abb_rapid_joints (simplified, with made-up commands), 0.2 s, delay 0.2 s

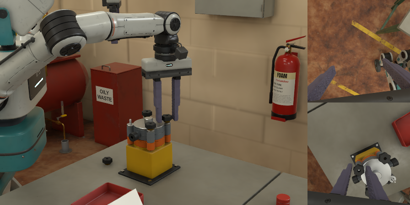R joints 128 17 -122 71 -50 86 116, 528 -127 163, 0 0 -100, -96 -28 0, 36. L joints 2 136 10 86 136 -102 5, 351 445 296, 0 0 -100, 0 -100 0, 128. Torso joints 228. Camera 484 -1299 572, 1 95 -30, 100 -1 -2
T_ROB_R: MoveAbsJ [127.9,17.2,-122.3,71.2,-50.0,86.2,115.9], v10, fine, tool0;
T_ROB_R: g_MoveTo 36.0;
T_ROB_L: MoveAbsJ [2.5,135.9,9.9,86.3,136.2,-101.9,4.6], v10, fine, tool0;
T_ROB_L: g_MoveTo 128.0;
Set_torso [228.0];

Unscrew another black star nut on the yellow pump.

T_ROB_R: MoveAbsJ [130.4,15.5,-127.4,71.2,-45.5,83.9,149.0], v150, fine, tool0;
T_ROB_R: g_MoveTo 0.0;
